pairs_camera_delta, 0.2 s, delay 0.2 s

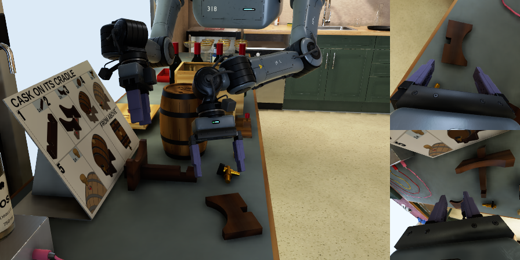R -127 -27 861, 14 98 -13, 23 9 97, 40. L 57 92 851, 13 98 -17, -97 9 -23, 94. Base. Camera 464, 0 -93 -36

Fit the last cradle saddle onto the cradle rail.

R: position x=+0 y=-1 z=+0 rotation rx=+0.1 ry=+0.0 rz=+0.1 | L: position x=+1 y=+4 z=-1 rotation rx=-0.1 ry=+0.0 rz=+0.1 | base forward=+0 left=+0 turn_left=+0.0
